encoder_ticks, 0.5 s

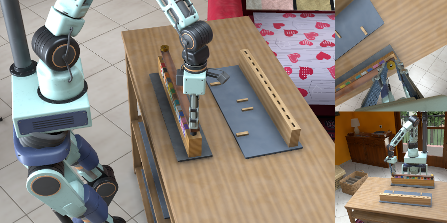R joints -22 30 -57 121 35 47 142, 393 -172 146, 0 0 -100, -31 -95 0, 27. Torso joints 386. Base. Camera 57 -1341 1169, 17 76 -63, 97 -23 -1
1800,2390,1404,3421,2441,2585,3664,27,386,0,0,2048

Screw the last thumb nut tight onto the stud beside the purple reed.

1773,2404,1374,3426,2463,2587,3768,50,386,0,0,2048
